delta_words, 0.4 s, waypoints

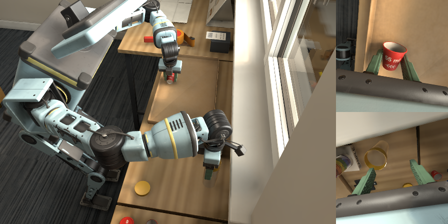R 138 829 528, 0 100 1, -17 1 -99, 78. L 13 974 1149, 3 98 18, 99 0 -16, 41. Base. Camera 1002, 0 73 68, 100 0 0

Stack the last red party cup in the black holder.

R right 0 L left 13 up 51 near 80 tipnear 20 cw 6 tipleft 14 close 1 B500500500
